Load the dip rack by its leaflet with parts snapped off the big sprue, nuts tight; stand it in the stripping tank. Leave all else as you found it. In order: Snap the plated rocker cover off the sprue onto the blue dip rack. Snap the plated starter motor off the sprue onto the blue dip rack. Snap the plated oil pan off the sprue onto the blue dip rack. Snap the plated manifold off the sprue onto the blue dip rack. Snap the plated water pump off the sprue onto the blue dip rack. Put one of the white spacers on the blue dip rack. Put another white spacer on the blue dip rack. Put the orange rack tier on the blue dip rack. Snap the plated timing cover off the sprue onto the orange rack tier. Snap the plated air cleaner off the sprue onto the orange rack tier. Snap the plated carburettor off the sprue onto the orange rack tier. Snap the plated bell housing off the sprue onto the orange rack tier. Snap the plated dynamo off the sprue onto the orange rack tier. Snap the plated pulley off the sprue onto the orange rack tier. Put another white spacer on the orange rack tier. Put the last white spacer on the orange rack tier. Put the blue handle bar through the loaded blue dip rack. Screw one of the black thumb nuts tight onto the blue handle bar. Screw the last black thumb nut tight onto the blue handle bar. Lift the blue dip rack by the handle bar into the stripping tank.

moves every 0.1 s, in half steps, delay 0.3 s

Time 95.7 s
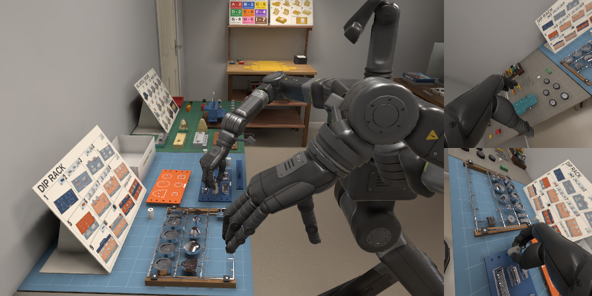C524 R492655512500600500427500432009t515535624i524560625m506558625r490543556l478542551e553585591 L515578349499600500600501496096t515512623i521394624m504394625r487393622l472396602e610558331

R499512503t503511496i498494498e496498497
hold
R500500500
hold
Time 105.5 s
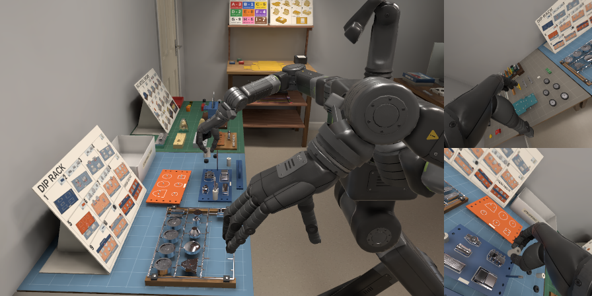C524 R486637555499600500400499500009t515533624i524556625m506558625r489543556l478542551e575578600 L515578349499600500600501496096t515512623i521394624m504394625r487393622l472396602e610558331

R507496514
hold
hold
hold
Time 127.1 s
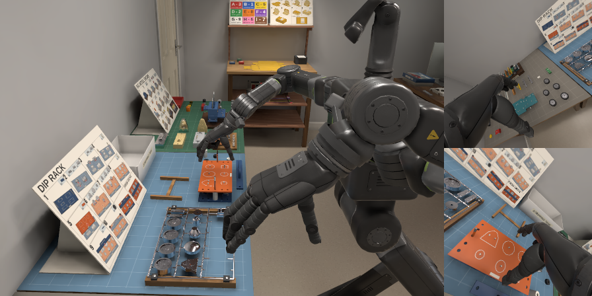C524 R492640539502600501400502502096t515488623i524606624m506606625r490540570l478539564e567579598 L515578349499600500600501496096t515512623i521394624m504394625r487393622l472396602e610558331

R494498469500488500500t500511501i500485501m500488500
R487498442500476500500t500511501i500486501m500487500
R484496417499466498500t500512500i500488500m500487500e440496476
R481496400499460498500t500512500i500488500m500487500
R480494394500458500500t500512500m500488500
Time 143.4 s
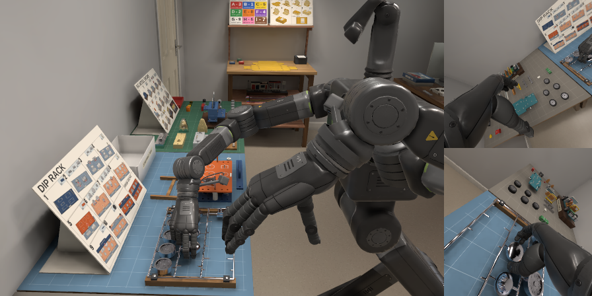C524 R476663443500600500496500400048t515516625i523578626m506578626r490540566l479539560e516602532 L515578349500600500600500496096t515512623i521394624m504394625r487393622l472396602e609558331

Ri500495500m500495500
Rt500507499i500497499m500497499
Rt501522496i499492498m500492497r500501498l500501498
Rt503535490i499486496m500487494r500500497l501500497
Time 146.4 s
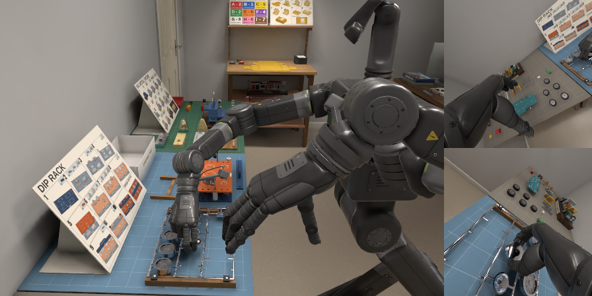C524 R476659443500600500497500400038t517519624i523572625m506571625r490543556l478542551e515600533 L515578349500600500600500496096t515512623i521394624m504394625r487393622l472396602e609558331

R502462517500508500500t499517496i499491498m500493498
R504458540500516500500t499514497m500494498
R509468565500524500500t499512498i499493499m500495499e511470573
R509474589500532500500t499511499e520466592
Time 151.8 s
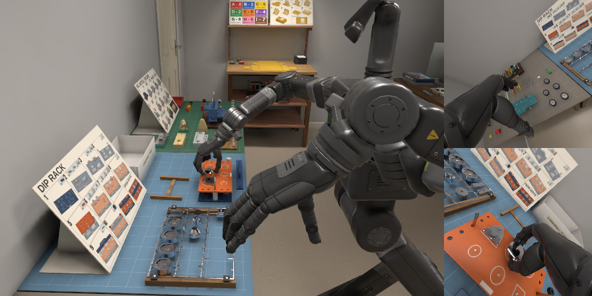C524 R485654540500600500403500477040t515518625i524573625m506572625r490542557l478542552e566586597 L515578349499600500600501496096t515512623i521394624m504394625r487393622l472396602e610558331

Rt500510499i500495500m500495499
Rt500511498i500494499
Rt500512498r500501499
Ri499494499l500500499
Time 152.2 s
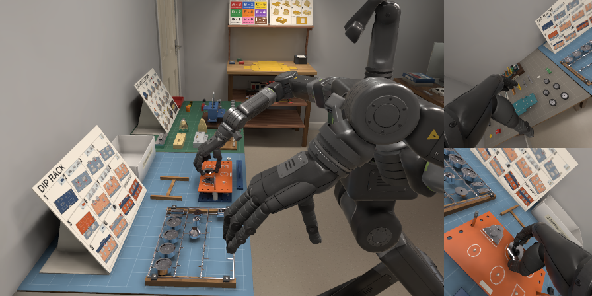C524 R485655540500600500403500477040t515518625i524573625m506572625r490542557l478542552e566586597 L515578349499600500600501496096t515512623i521394624m504394625r487393622l472396602e610558331

hold
hold
Rt500506499i500497499m500497499
Rt501500500i501500500m500499500l500500501
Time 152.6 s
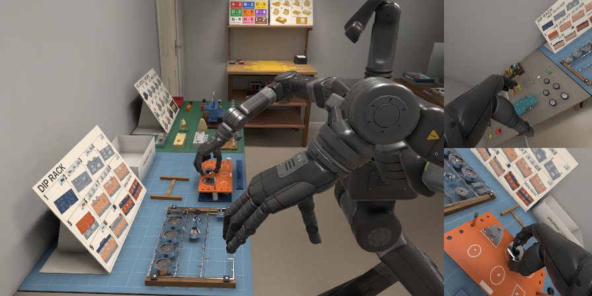C524 R485655540500600500403500477039t515518624i524572625m506572626r490543556l478542551e565586597 L515578349499600500600501496096t515512623i521394624m504394625r487393622l472396602e610558331

Rt500499500i500501500m500501500
Rt500498500i500502500m500502500
Rt500498500i500502500m500503500
Rt500497500i500503500m500503500
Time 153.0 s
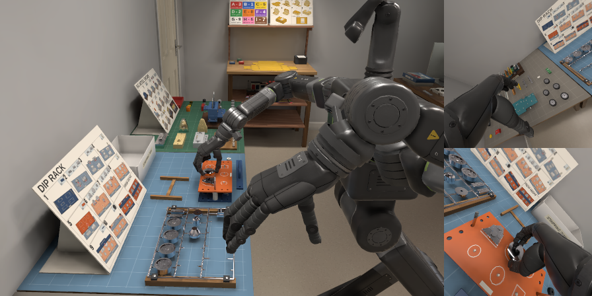C524 R485655540500600500403500477041t515517624i524573625m506572626r490543556l478542551e565586597 L515578349499600500600501496096t515512623i521394624m504394625r487393622l472396602e610558331

Rt500495500i500505500m500508500r500498504l501499502
Rt500494500m500508500r500499504
Rm500507500r500498507l501498505
Rl500500503
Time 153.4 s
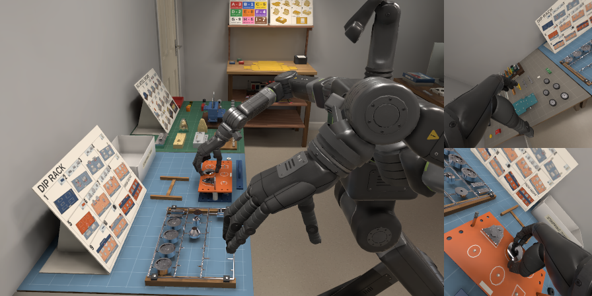C524 R485655540500600500403500477045t515515624i524576625m506575625r490543556l477542552e565586597 L515578349499600500600501496096t515512623i521394624m504394625r487393622l472396602e610558331

Ri499501500m500499500r500499504l500500503
Rm500498500r500499503l500500502
Rt500501500l501499503
Rt500504500i500499500
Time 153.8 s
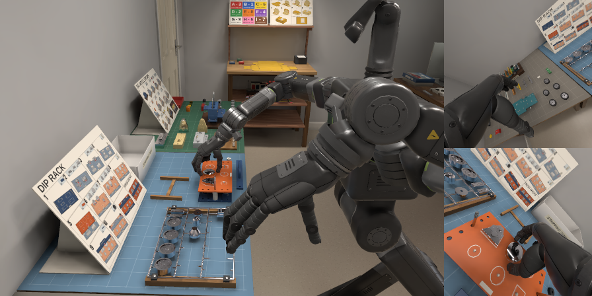C524 R485655540500600500403500477055t515511624i524579625m506583625r490541563l478540556e565586597 L515578349499600500600501496096t515512623i521394624m504394625r487393622l472396602e610558331

Rt500509499i500496499m500497499r500501499l501500500
R498500501t501513499i500494500m500495499r500500497l501500497
R498494501t501512499
R498486501t500496501i500504501m500502501r500500502l500500502
R498476501t500493501m500503501r500500502l500500502
R498474501t500492501i500505500
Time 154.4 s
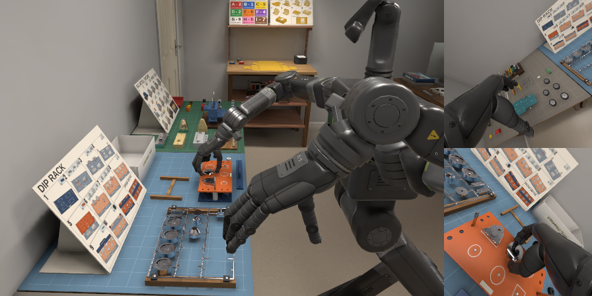C524 R485655540500600500403500477045t515517624i523576625m506578625r490540564l479540558e565586597 L515578349499600500600501496096t515512623i521394624m504394625r487393622l472396602e610558331

Rt500497500i500502500r500500501l500500501
R498494501i500500499
Rt500501500i500499500
Rt500502500i500499500m500499500
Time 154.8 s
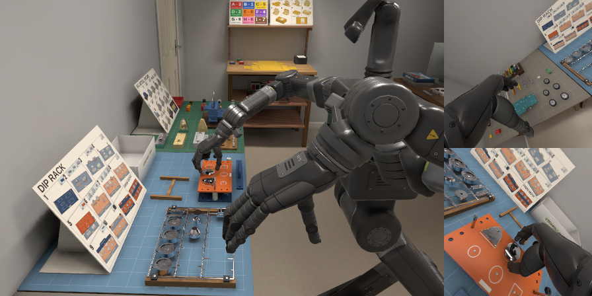C524 R485651540500600500403500477051t515514625i523580626m506579625r490540565l479539559e566585597 L515578349499600500600501496096t515512623i521394624m504394625r487393622l472396602e610558331

R502486495500496500500t500507500i500494500m500495500
R504466485500490500500t500511500i500489500
R505458469500480500500t500505500i500495500m500495500
R507468454500470500500t500504500i500495500m500495500
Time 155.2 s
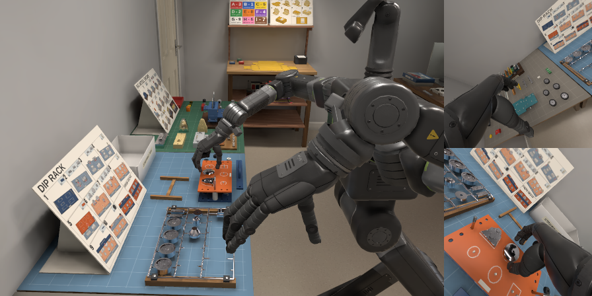C524 R485650540500600500403500477050t515514625i523580626m506579625r490540566l479539559e566584597 L515578349499600500600501496096t515512623i521394624m504394625r487393622l472396602e610558331

R509476445500462500500t500500499i500499500m500499500
R510480442499460498500t500510498i500494499m500496499r500500499l500500499
R511480439499458498500t500502500i500498500m500497500r499500500l500499500
R511480439500458500500t500509499i500495499m500495499r500500499l500500499
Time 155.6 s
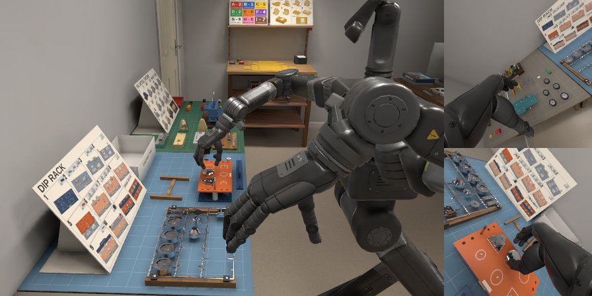C524 R487644533499600500407499463035t515522625i523571626m506572626r490540566l479539559e565583597 L515578349499600500600501496096t515512623i521394624m504394625r487393622l472396602e610558331

R510482442500460500500t500497501i500502500m500499500
R509486445500462500500i500501500r500500501l500500501
R510492446500462500500r500500501
R511496444500460500500e462498481
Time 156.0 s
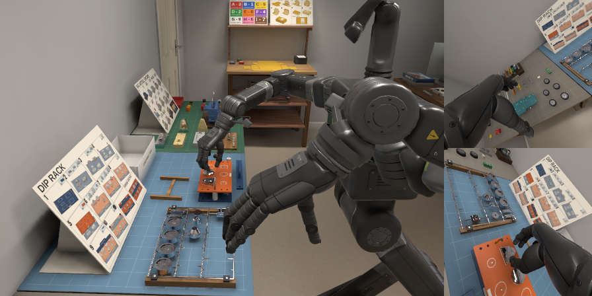C524 R489640522500600500421500438025t515528624i524567625m506568625r490540566l478539559e560583595 L515578349499600500600501496096t515512623i521394624m504394625r487393622l472396602e610558331

R512502441499460498500e458500478
R511508439499460498500e457504476
R511520439500460500500
R511528439500458500500
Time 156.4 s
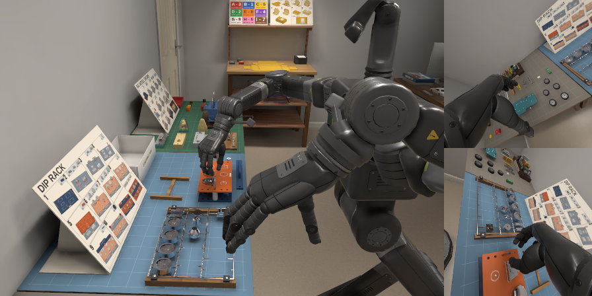C524 R491639511500600500440500420030t515524625i524569625m506569625r490540566l478539560e554583592 L515578349499600500600501496096t515512623i521394624m504394625r487393622l472396602e610558331

R513536438500458500500
R512538441497458499500
R511538444498460501500
R510538446500462500500
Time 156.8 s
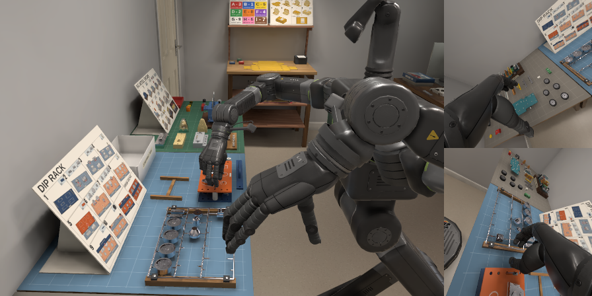C524 R494643499500600501464501407030t515524625i524569625m506569625r490540566l478539560e545585586 L515578349500600500600500496096t515512623i521394624m504394625r487393622l472396602e610558331

R509538458500470500500
R507542472500480500500
R503542488
R501542497500496500500e496514491
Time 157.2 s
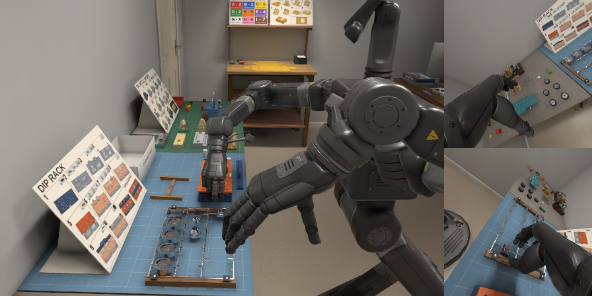C524 R496650488500600500490500401030t515524625i524569625m506569625r490540566l478539560e537590578 L515578349500600500600500496096t515512623i521394624m504394625r487393622l472396602e610558331

R499532503
R499522503
R501512502
hold
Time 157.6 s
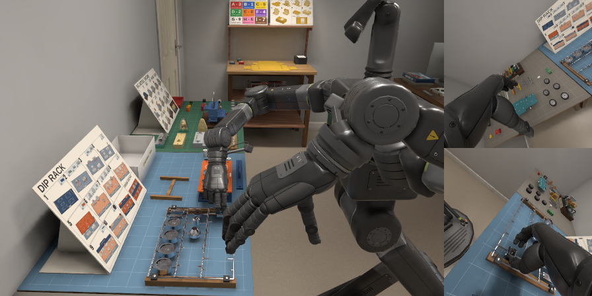C524 R497658485500600501496501400030t515524625i524569625m506569625r490540566l478539560e534595574 L515578349499600500600501496096t515512623i521394624m504394625r487393622l472396602e610558331

hold
Rt500502500
R499500503t500506500i500496500m500496500
hold
Rt500506500i500496500m500496500
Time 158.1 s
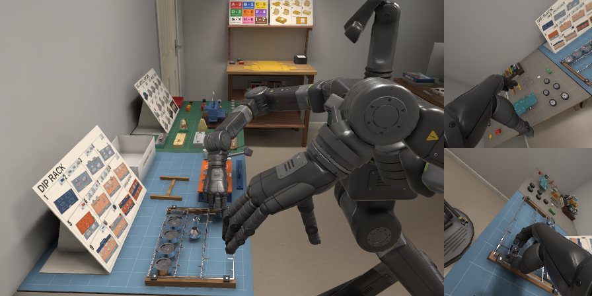C524 R497661485500600501496501400030t515524625i524569625m506569625r490540566l478539560e534596573 L515578349500600500600500496096t515512623i521394624m504394625r487393622l472396602e610558331

Rt500505500i500496500m500496500
Rt500505500i500496500m500496500
Rt499500500i500495500m500496500
Rt500509497i499496499m500497499r500500499l501500499
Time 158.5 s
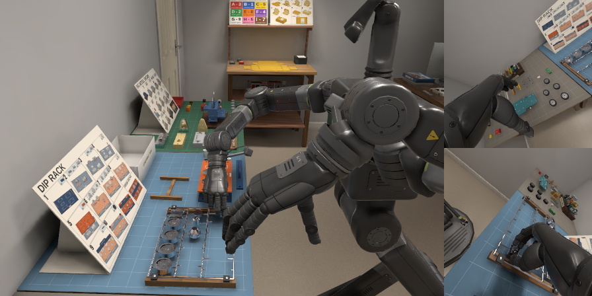C524 R497661485500600501496501400020t515530625i524565625m506565625r490540566l478539560e534596573 L515578349500600500600500496096t515512623i521394624m504394625r487393622l472396602e610558331

Rt502523492i498491497m500491496r500500497l501500497
Rt504534484i498485494m499486493
Rt504534484i498484494m499485493r500500497l501500497
Rt504534484i498483494m499483492r500500497l501501497
Rr500500497
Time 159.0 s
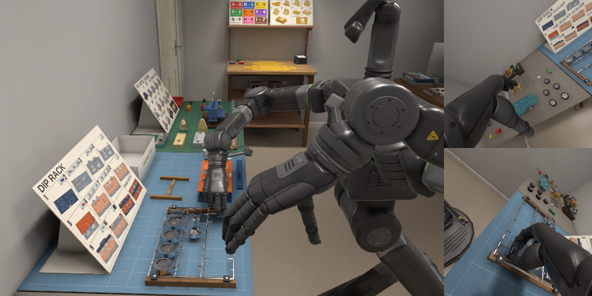C524 R497661485500600501496501400015t515533624i523562625m507563625r490540565l479539558e534596573 L515578349500600500600501496096t515512623i521394624m504394625r487393622l472396602e610558331

Rr500500497l500500498
Rr500500497l500500498
R500498500500500500500
Rr500501497l500501498
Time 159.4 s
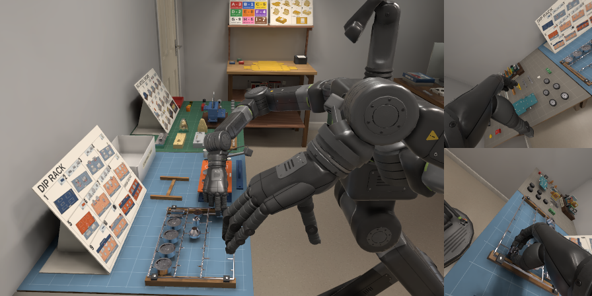C524 R497661485500600500496500400014t515533624i524562625m507563625r490540561l479540555e534596574 L515578349500600500600500496096t515512623i521394624m504394625r487393622l472396602e610558331

R501492502
R501484502
R500476500i497483493m499482491r499501499l500501499
R501474502
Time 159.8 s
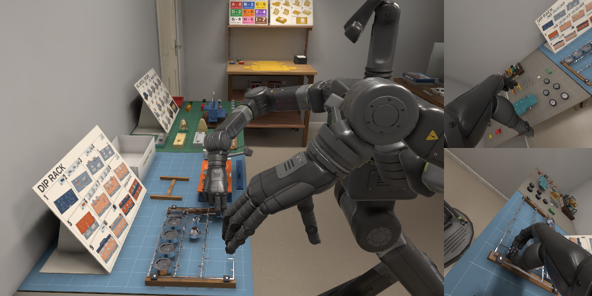C524 R497661485500600500496500400014t515533624i524562625m507563625r490540558l479540553e534596574 L515578349500600500600500496096t515512623i521394624m504394625r487393622l472396602e610558331

R502484504
Rt505533484r500502499l500501499
R499496503
hold
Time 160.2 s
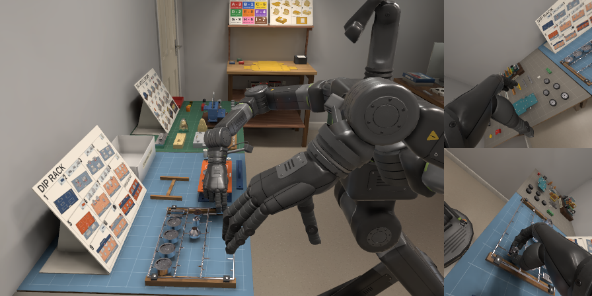C524 R497657485500600500496500400014t515534624i524562625m508563625r490541557l478541552e534594574 L515578349499600500600501496096t515512623i521394624m504394625r487393622l472396602e610558331

hold
hold
R505492515
R511484532t504527489i497486495m497486494
R521476558t503522492i498489496m498489495
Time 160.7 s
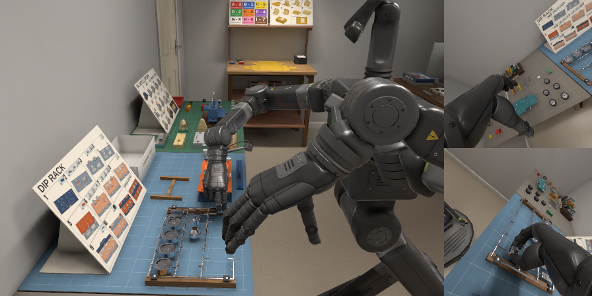C524 R497656485500600500496500400014t516534624i524562625m508563625r490543556l478542551e534594574 L515578349500600500600500496096t515512623i521394624m504394625r487393622l472396602e610558331

R528474577t503519494i498491497m498490496
R532474585t502516494i499491497m500492496
R529478579t502515495i499492498m499493497e562476550
R521482567t501514496i499493498m500494498e552478539
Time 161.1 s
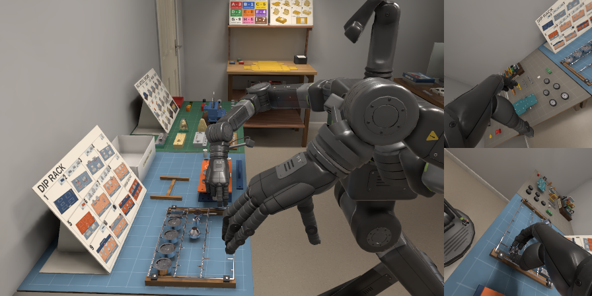C524 R499654490500600500496500400014t516534624i523563625m506563625r490543556l478542551e538592579 L515578349500600500600500496096t515512623i521394624m504394625r487393622l472396602e610558331

R513488565t501513496e546482531
R510490577t501512497i499493498m500495498
R508490596
R505490611t501511497i499494498
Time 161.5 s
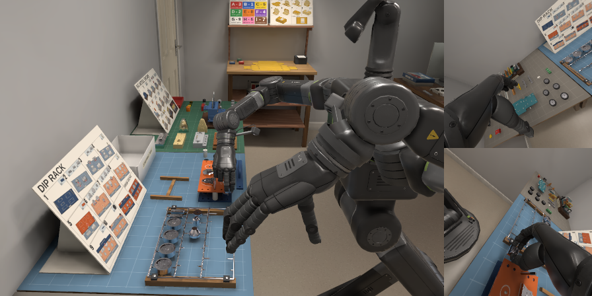C524 R504649505499600500496500400015t516533624i524563626m506562625r490543556l478542551e550588589 L515578349500600500600500496096t515512623i521394624m504394625r487393622l472396602e610558331

R500490615
R493490614t500511497
R486490613
R479494608
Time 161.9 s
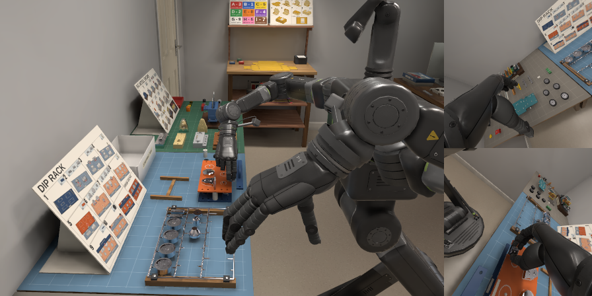C524 R506648523500600500496500400016t516532625i523563625m506562625r490543556l478542551e561586595 L515578349499600500600501496096t515512623i521394624m504394625r487393622l472396602e610558331

R476496598
R482510573
R489520545e497500499
R494524520e495502498
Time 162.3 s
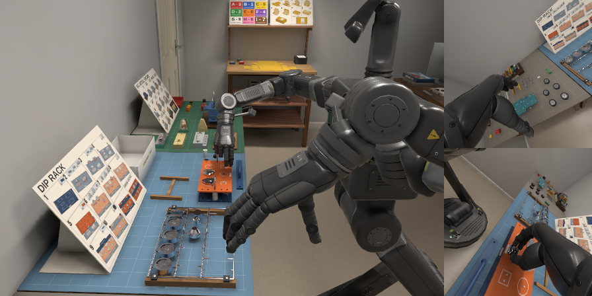C524 R503646544500600500496500400016t516532625i523563625m506562625r490543556l478542551e570584598 L515578349499600500600501496096t515512623i521394624m504394625r487393622l472396602e610558331

R495520507e495502498
Re497502499
R498506501
hold
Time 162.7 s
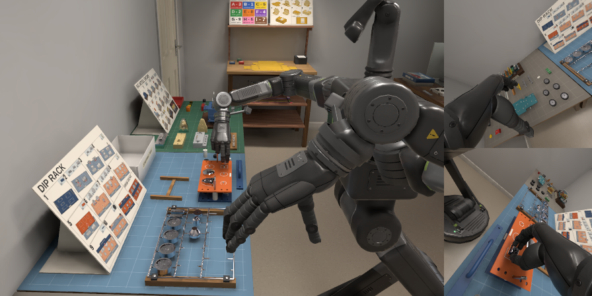C524 R501649555500600500496500400016t516532625i523563625m506562625r490543556l478542551e570584598 L515578349499600500600501496096t515512623i521394624m504394625r487393622l472396602e610558331

R500502500
hold
hold
hold
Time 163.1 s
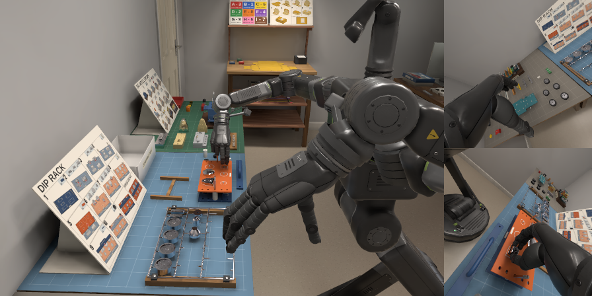C524 R501650555500600500496500400016t516532625i523563625m506562625r490543556l478542551e569584598 L515578349499600500600501496096t515512623i521394624m504394625r487393622l472396602e610558331

R495500498500496500500
R492502497
R492504497500496500500
R494506501
R497504499
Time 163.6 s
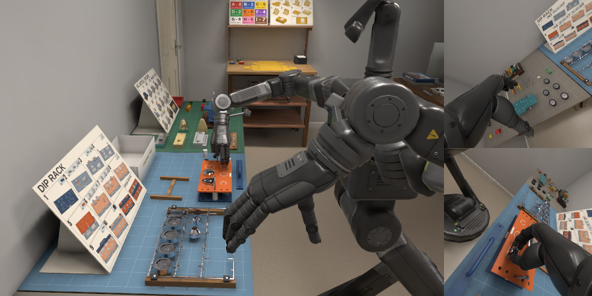C524 R500651555500600500497500400016t516532625i523563625m506562625r490543556l478542551e569584598 L515578349499600500600501496096t515512623i521394624m504394625r487393622l472396602e610558331

R499502498
R501502497
R502502499
R503502501
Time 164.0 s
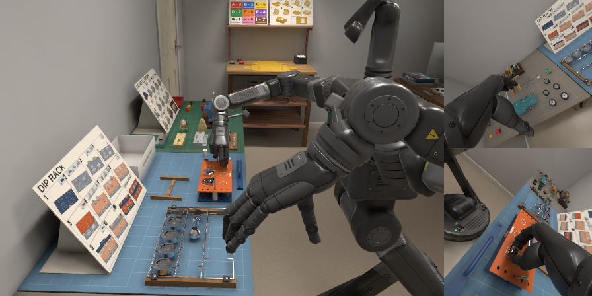C524 R500652554500600500499500400016t516532625i523563625m506562625r490543556l478542551e568585598 L515578349499600500600501496096t515512623i521394624m504394625r487393622l472396602e610558331

R502502504t499511497i500495499m500496499
R499502503
R497502504
R496504502
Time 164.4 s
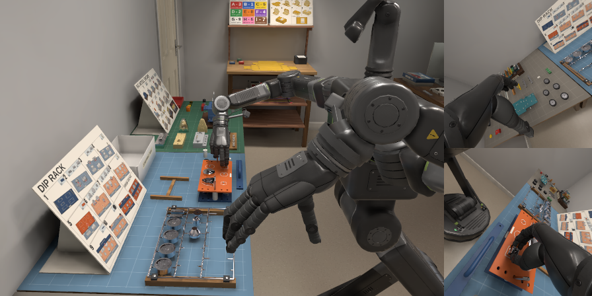C524 R500652554500600500498500400016t516532625i523563625m506562625r490543556l478542551e568585598 L515578349499600500600501496096t515512623i521394624m504394625r487393622l472396602e610558331

R497504499
hold
hold
hold
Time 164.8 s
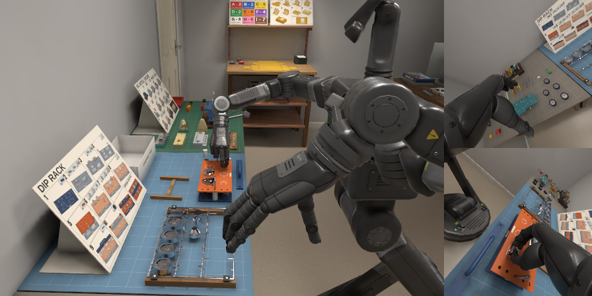C524 R500653555500600500498500400016t515532625i524563626m506563626r490543556l478542551e568585598 L515578349499600500600501496096t515512623i521394624m504394625r487393622l472396602e610558331

Rt501505499i500498500m500497499
Rt501500500i500499500m500499500
Rt500499500i500501500m500501500
Rt499499500i500502500m500502500
Rt499498500i500503500m500503500
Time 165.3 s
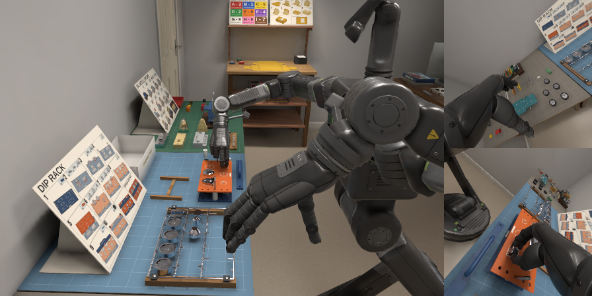C524 R500653554500600500498500400016t515532625i524563626m506563626r490543556l478542551e568585598 L515578349499600500600501496096t515512623i521394624m504394625r487393622l472396602e610558331

Rt500498500i500503500m500503500
Rt500494500i500505500m500505500r500499504l500498503
Ri500503500m500503500l500499503
Rr500498507l501498506
Rt500499499l500500504
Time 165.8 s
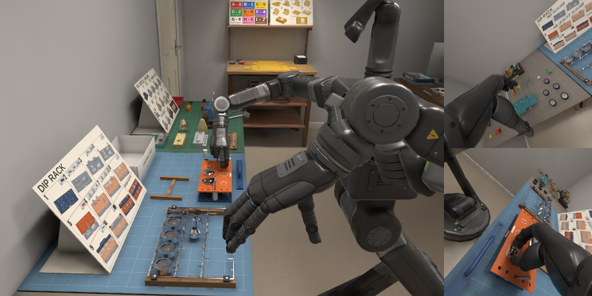C524 R500653554500600500498500400023t515529625i524566626m507567626r490543556l478542551e568585598 L515578349499600500600501496096t515512623i521394624m504394625r487393622l472396602e610558331

Rr500501503
Rr500500502l500500502
Rr500500502
hold
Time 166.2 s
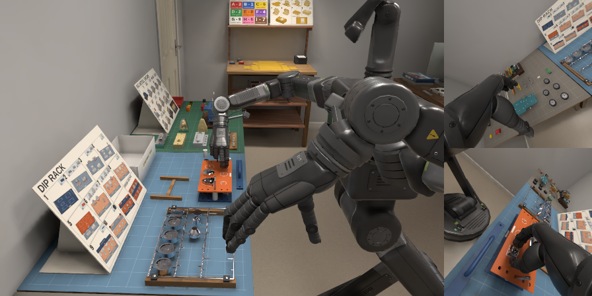C524 R500653554500600500498500400030t515524625i524569626m507569626r490541563l478540557e568585598 L515578349499600500600501496096t515512623i521394624m504394625r487393622l472396602e610558331

Rl501500501
Rr500499501
hold
Rl500499501
R498496501
R498490501
R498482501
R498474496t500498500i500503499m500502499
R495464480500504500500t500493500i500507499m500507499
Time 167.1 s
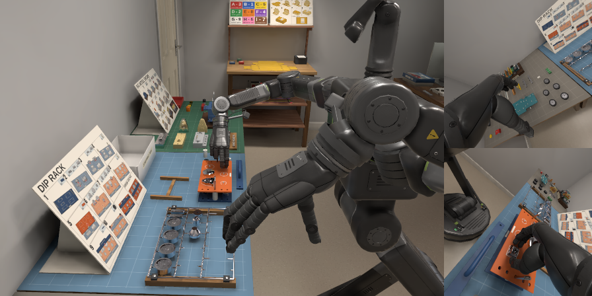C524 R500653554500600500498500400030t515525624i524569626m507569626r490540566l479539559e568585598 L515578349499600500600501496096t515512623i521394624m504394625r487393622l472396602e610558331

R489458459500506500500m500507500
R479460428500512500500
R473466402500516500500e463494489
R470472388499518498500e452496483
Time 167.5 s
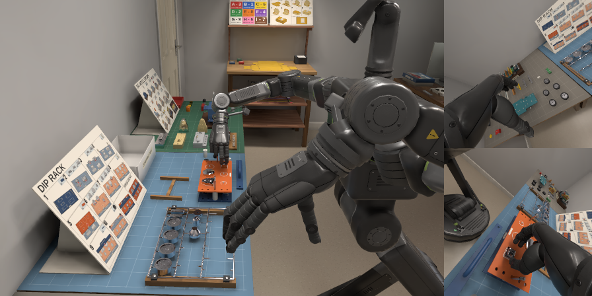C524 R500648553500600500498500400034t514522624i524571625m507571625r490540566l478539559e568584598 L515578349499600500600501496096t515512623i521394624m504394625r487393622l472396602e610558331

R469472384500520500500e445496478
R469476390498518501500e443500474
R471482394498518501500e441500470
R473492393498518501500e436502464
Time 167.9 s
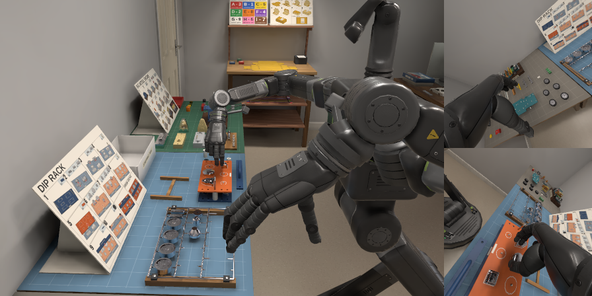C524 R495641536500600501488501401043t514518624i524576625m507576626r490540566l478539559e562583596 L515578349499600500600501496096t515512623i521394624m504394625r487393622l472396602e610558331

R470500386500520500500e427502455
R469514384500520500500e423506446
R469522384498520501500e425510441
R470530388498520501500
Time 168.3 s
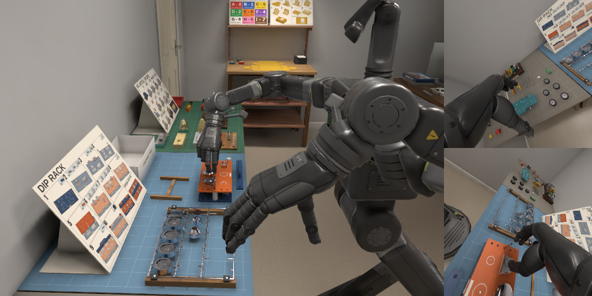C524 R490638515500600500476500403043t514518624i524576625m507576626r490540566l478539559e550583590 L515578349500600500600500496096t515512623i521394624m504394625r487393622l472396602e610558331

R470534388498520501500
R470536388500520500500
R469536390501520502500
R470536392499518503500e443520410
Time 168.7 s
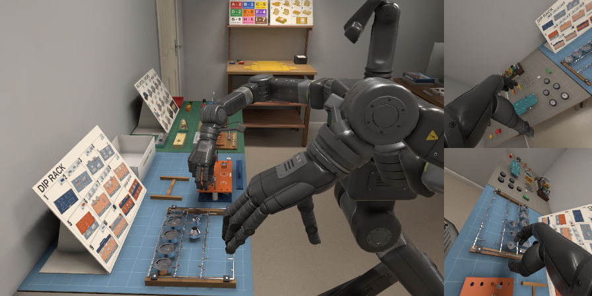C524 R484642492501600500464501407043t514518624i524576625m507576626r490540566l478539559e535585578 L515578349500600500600500496096t515512623i521394624m504394625r487393622l472396602e610558331

R473538402499516503500
R481540429498512501500
R488544457500510500500
R493548486
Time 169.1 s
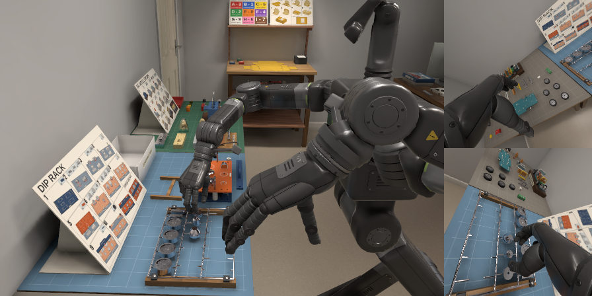C524 R479649470500600500452501412043t514518624i524576625m507576626r490540566l478539559e523589561 L515578349500600500600500496096t515512623i521394624m504394625r487393622l472396602e610558331

R498552496
R501544502
R501532502
hold
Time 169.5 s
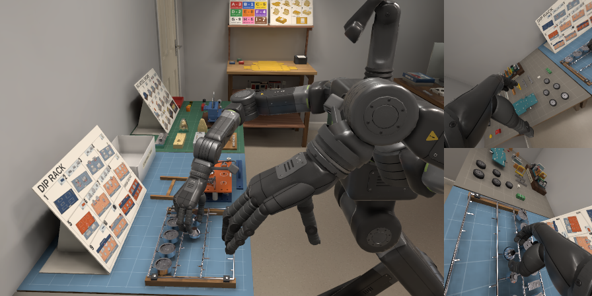C524 R476657459501600500447501416043t514518624i524576625m507576626r490540566l478539559e519594551 L515578349500600500600500496096t515512623i521394624m504394625r487393622l472396602e610558331

hold
hold
Rt501503500i500498500m500497500
Rt501505500i500496500m500495500
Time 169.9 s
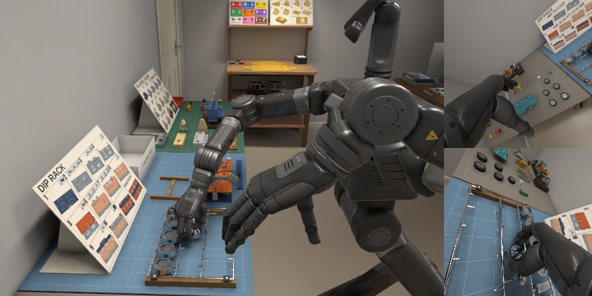C524 R476664459500600500447500416043t514518624i524576625m507576625r490540566l478539559e520598550 L515578349500600500600500496096t515512623i521394624m504394625r487393622l472396602e610558331

R499500503
R499500503t500504500i500496500m500495500
Rt500499500i500496500m500495500
Rm500495500
Ri500497501m500495500
